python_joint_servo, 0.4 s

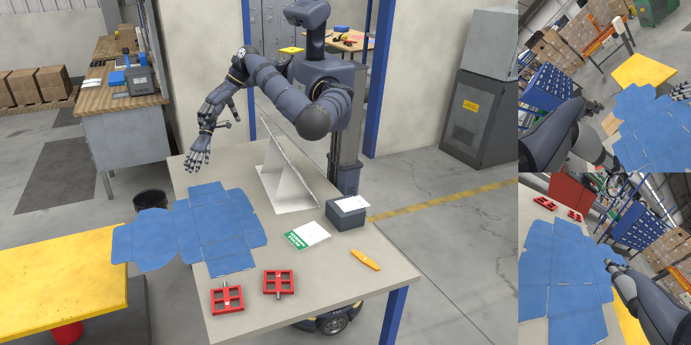R joints 65 50 -88 106 65 -36 8, 511 -104 955, 5 10 -99, 60 80 11, 28, tips 55 104 74, 26 140 101, 4 153 102, -18 145 97, -40 121 88. L joints 102 54 -69 123 78 -98 65, 470 198 1277, 0 0 -100, -100 0 0, 96, tips 15 12 123, 21 -106 124, 4 -106 125, -13 -107 122, -28 -104 102. Torso joints 799. Base. Camera 634 1272 1720, -22 -83 -51, -96 28 -5
right.servo_j([1.139, 0.868, -1.533, 1.857, 1.141, -0.621, 0.144])
right.gripper.move(0.028)
right.move_thumb(0.055, 0.104, 0.074)
right.move_index(0.026, 0.140, 0.101)
right.move_middle(0.004, 0.153, 0.102)
right.move_ring(-0.018, 0.145, 0.097)
right.move_little(-0.040, 0.121, 0.088)
left.servo_j([1.785, 0.951, -1.199, 2.141, 1.370, -1.713, 1.130])
left.gripper.move(0.096)
left.move_thumb(0.015, 0.012, 0.123)
left.move_index(0.021, -0.106, 0.124)
left.move_middle(0.004, -0.106, 0.125)
left.move_ring(-0.013, -0.107, 0.122)
left.move_little(-0.028, -0.104, 0.102)
torso.move(0.799)
base.move(0.000, 0.000, 0.000)

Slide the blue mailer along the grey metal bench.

right.servo_j([1.034, 0.650, -1.583, 1.485, 1.588, -0.476, -0.575])
right.move_index(0.027, 0.143, 0.097)
right.move_ring(-0.017, 0.145, 0.098)
right.move_little(-0.040, 0.123, 0.085)
left.servo_j([1.786, 0.951, -1.199, 2.140, 1.371, -1.713, 1.129])
